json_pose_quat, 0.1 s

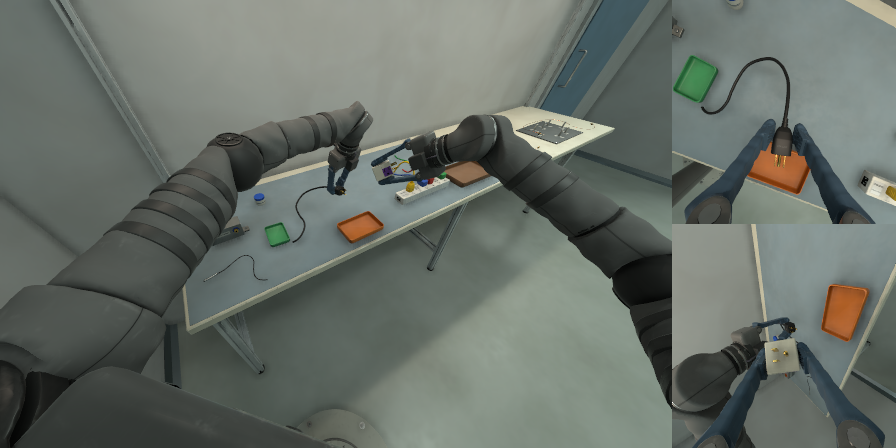R 674 41 262, 34 73 -59, -31 -51 -80, 38. L 739 192 141, 16 24 -96, 87 -50 2, 27. Camera 100 21 589, 70 19 -69, 26 -97 0
{"right": {"position": [0.674, 0.041, 0.262], "rotation": [0.444, -0.864, 0.221, -0.084], "gripper": 0.038}, "left": {"position": [0.739, 0.192, 0.141], "rotation": [0.066, -0.856, -0.495, -0.133], "gripper": 0.027}}

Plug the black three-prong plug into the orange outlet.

{"right": {"position": [0.660, 0.060, 0.275], "rotation": [0.431, -0.858, 0.230, -0.160], "gripper": 0.028}, "left": {"position": [0.708, 0.182, 0.182], "rotation": [0.046, -0.827, -0.557, -0.053], "gripper": 0.018}}
